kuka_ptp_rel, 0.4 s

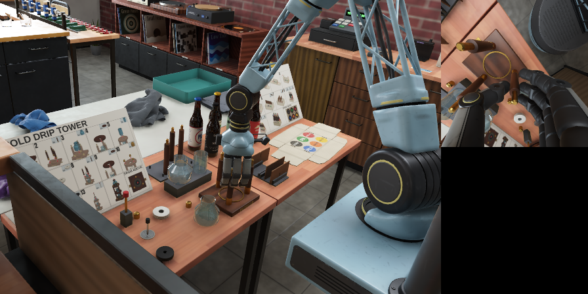R joints 23 29 23 130 -26 25 -120, 548 -31 123, 0 0 -100, -77 63 0, 16, tips 0 -20 176, 30 18 178, 0 19 178, -30 17 178. Torso joints 505. Base. Camera -95 791 772, 58 -67 -46, -72 -69 10

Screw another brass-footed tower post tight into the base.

PTP_REL {A1 -7.65, A2 -1.30, A3 -8.81, A4 0.05, A5 10.13, A6 -1.52, A7 23.93}
GRIP(0.0)
SET_thumb({thumb_x 0.0, thumb_y 10.4, thumb_z -4.7})
SET_index({index_x 0.0, index_y -6.3, index_z -2.7})
SET_middle({middle_x 0.0, middle_y -8.2, middle_z -2.5})
SET_ring({ring_x 0.0, ring_y -6.8, ring_z -2.4})
